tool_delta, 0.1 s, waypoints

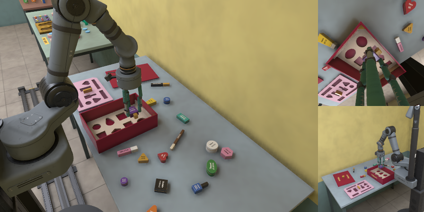R -121 640 768, 0 100 -1, 54 -1 -84, 50. Base. Camera 755, 0 63 78, 100 0 0

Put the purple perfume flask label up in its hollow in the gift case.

R488486527501499497494 B500500500
